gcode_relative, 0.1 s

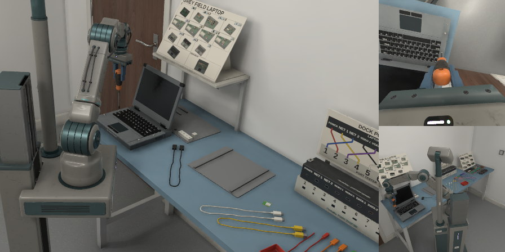R 159 604 213, -2 -2 -100, -78 62 0, 31. Base. Camera 261 -1290 1013, 11 87 -48, 99 -9 8

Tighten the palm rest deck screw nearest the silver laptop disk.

G91 G1 X-6.1 Y-3.8 Z3.8 A0.2 B-0.2 C7.2 S21.7
